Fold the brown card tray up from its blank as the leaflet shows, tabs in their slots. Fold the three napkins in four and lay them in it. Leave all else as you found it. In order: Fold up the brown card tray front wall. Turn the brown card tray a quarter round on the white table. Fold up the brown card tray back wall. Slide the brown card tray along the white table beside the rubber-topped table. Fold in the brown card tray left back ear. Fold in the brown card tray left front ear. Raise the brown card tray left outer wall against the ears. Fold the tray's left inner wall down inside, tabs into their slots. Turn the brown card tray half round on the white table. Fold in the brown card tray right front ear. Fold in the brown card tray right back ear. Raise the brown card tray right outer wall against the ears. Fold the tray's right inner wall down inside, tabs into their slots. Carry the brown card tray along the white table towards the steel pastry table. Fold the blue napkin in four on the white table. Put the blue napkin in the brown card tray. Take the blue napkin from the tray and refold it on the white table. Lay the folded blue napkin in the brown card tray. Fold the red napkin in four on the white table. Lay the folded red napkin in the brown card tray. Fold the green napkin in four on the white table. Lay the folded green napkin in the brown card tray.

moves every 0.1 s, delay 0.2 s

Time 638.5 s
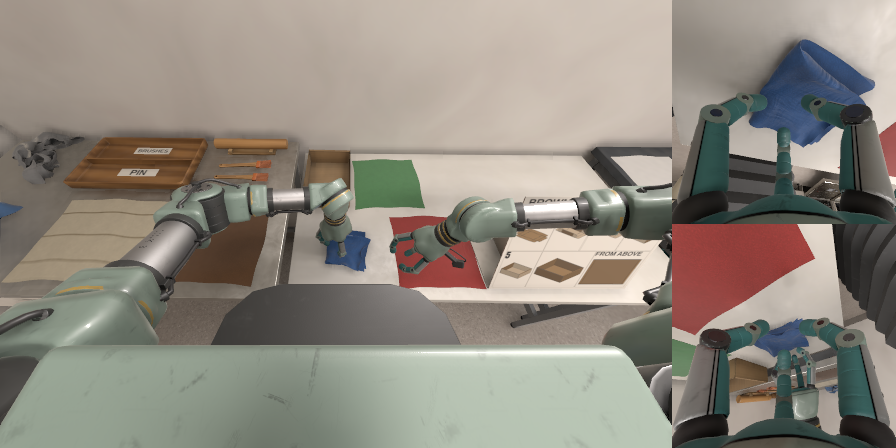C557 R548646316458591507419467452040t500472647i525514647m476514647e627556287 L500660334503600499564498577045t500531647i527485647m473484647e432588315 E500557

L497512499
L498512499
L499508499
L499504499
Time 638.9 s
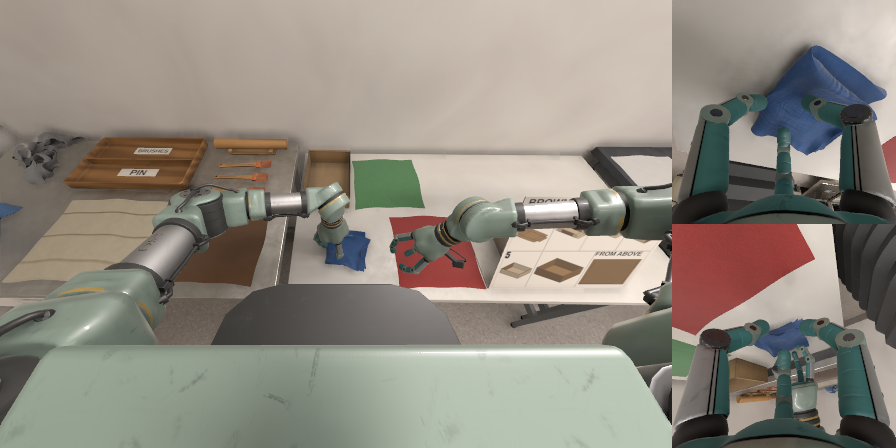C557 R548646316458591507419467452040t500472647i525514647m476514647e627556287 L499664334503600499563498578045t500531647i527485647m473484647e431590314 E500557

hold
hold
hold
hold
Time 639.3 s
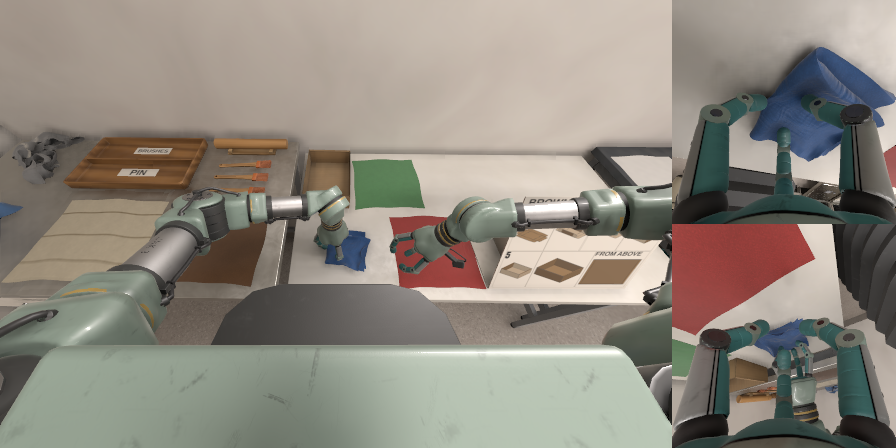C557 R548646316458591507419467452040t500472647i525514647m476514647e627556287 L499667334503600499563498578045t500531647i527485647m473484647e431591313 E500557

hold
hold
L498499500
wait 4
L499500499
Lm500501500
L500502499
L500502499
hold
L499502499
